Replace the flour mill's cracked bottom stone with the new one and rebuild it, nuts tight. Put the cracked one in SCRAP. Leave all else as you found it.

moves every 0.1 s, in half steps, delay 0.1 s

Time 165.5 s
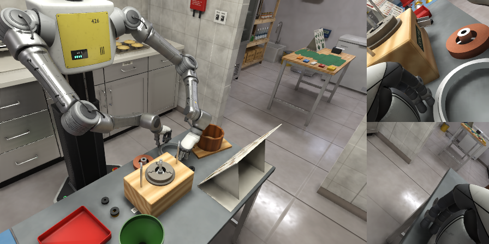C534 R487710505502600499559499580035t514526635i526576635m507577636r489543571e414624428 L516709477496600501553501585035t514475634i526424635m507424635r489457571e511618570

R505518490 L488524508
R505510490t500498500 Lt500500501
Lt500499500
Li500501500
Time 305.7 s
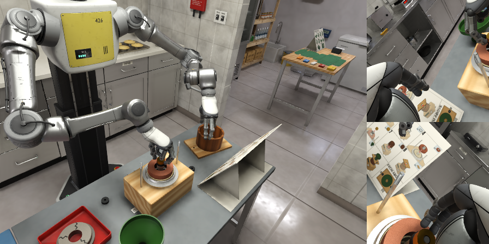C534 R490665426499600499598501479035t515526634i526578635m507577636r489546561e384616396 L535651466500600500479500598104t509510633i526387635m507387635r489457572e517611578

R497496497504396499500i500498500
R497494494503406500500
R499494493503410500500m500499500
R500494497503412500500t500499500
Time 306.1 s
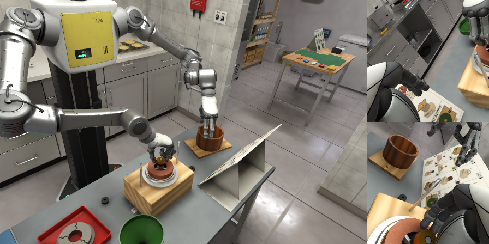C534 R489665426500600498585501553034t515526634i526576635m507576635r489546561e388592385 L535652466500600500479500598104t509510633i526387635m507387635r489457572e517611578

R500494500503408500500
R499494501503398503500
R498496504501386504500
R500496506500380503500
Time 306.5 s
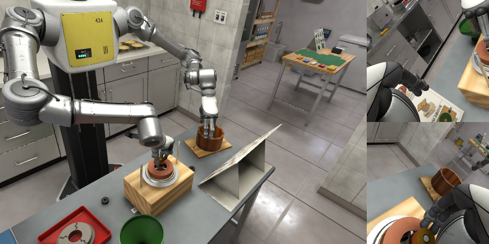C534 R490665424501600499533501594035t514525634i526576635m507576635r489546561e402587389 L535651466500600500479500598104t509510633i526387635m507387635r489457572e517611578

R500496506500378503500
R498496504500380503500m500501500r500498505e616488603
R496494504498390504500i500501500r500497507
R494494503497432503500r500498507
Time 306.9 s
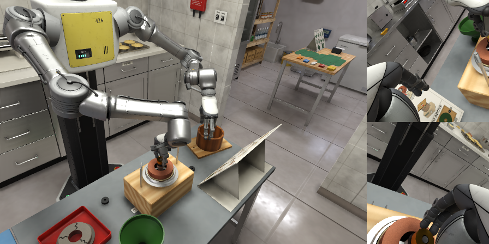C534 R491665425502600501449500586034t514525634i526576635m507576635r489545562e424587406 L535652466500600500479500598104t509510633i526387635m507387635r489457572e517611578

Rr500500505
Rr500500504
R496498498499500501500
hold
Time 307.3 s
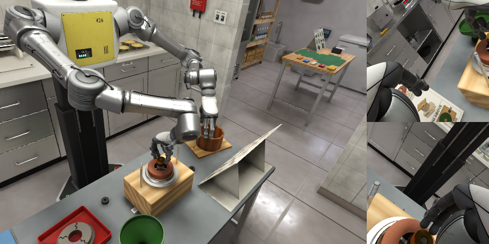C534 R490664425501600500426500567035t514525634i526577635m507576635r489544570e430586412 L535651466500600500479500598104t509510633i526387635m507387635r489457572e517611577

hold
Rt500502500i500497500m500499500
Rt501505500i500495500m500496500
R494498500500502500500i500495500
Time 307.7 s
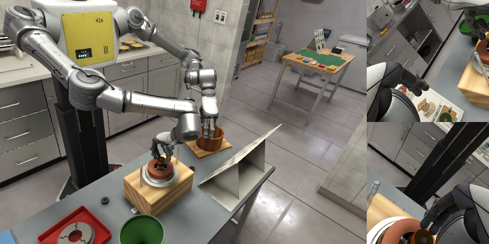C534 R491664425500600500426500567035t514526634i526576635m507576635r489543571e430586413 L535652466500600500479500598104t509510633i526387635m507387635r489457572e517611578

R494498500500504500500t500499500i500495500m500496500
R494498500500506500500t500499500i500499500m500496500
R494498500500512500500t500501500i499498500m500501500
R496498498500534500500t501515497i499493498m500495498r500500499
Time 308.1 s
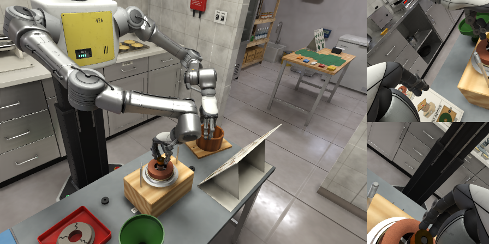C534 R490664425500600500428500569030t515526634i526572636m507572635r489543571e430586412 L535652466500600500479500598104t509510633i526387635m507387635r489457572e517611578

R496498498500558500500t503527492i498487496m500489496r500500497e467504465
R494498500501582499500t503532488i498483494m499486494
R494498500501598499500t503534487i497482494m499485494r500500497
R493498498501604499500t503533487r500500497e407508428
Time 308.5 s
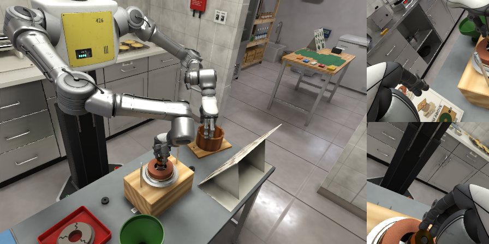C534 R491664425500600499459501591025t515530634i526571635m507570635r489543569e422587404 L535652466500600500479500598104t509510633i526387635m507387635r489457572e517611577

R492498500501606499500t503533487m500486494r500500497
R493498501500608497500t503533487r500500497e406492438
R492498500500606497500t503532487r500501497
R492498500502600496500t503533487r500501497
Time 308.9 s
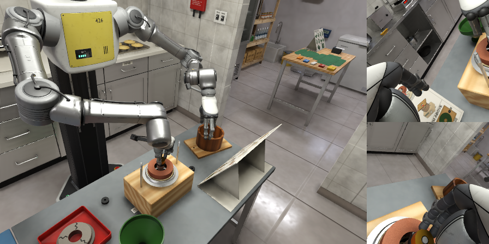C534 R490664425499600498533502594024t515530634i526571635m506570634r489543565e403587390 L535652466500600500479500598104t509510633i526387635m507387635r489457572e517611578

R491500503503592497500t503532488r500501497e431538482
R491500505503590497500t502532488r500501498e428600508
R491498505501596499500t502532488e434626529
R494498505500602497500t502532488r500502499
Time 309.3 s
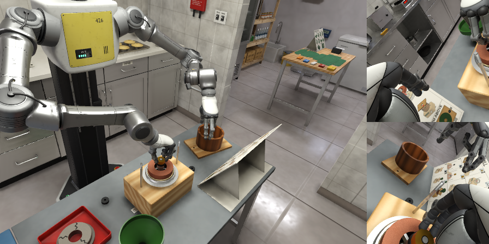C534 R490664425499600500586501552024t515530634i526571636m507571635r489545561e388594385 L535652466500600500479500598104t509510633i526387635m507387635r489457572e517611578

R494498505499606499500t502531487i497481493
R494498505499596499500t502532487
R496498507499578499500t502531487
R497498506499562499500t502531488
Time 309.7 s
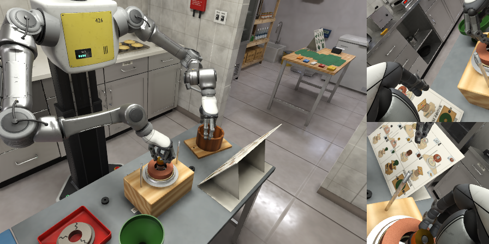C534 R490664425500600501598501482024t515531634i527572636m507571635r489547560e382617396 L535652466500600500479500598104t509510633i526387635m507387635r489457572e517611578

R497498506497556500500t502531488m499484493
R497498506499556501500t502531488e534530542
R497498506499556501500t502531488
R497496506499554501500t502531488
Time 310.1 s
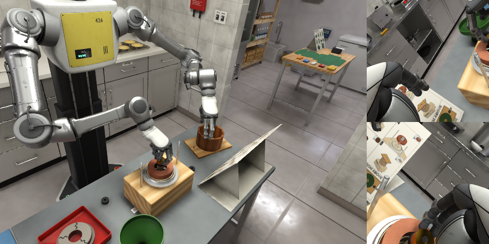C534 R490664425500600501582500442024t515531634i527572635m506571634r489547560e387625406 L535652466500600500479500598104t509510633i526387635m507387635r489457572e517611578

R496498504499554501500t501531488e544512538
R496498504500544500500t501531488
Rt501531488m500485494
R496496504499506501500t501531488
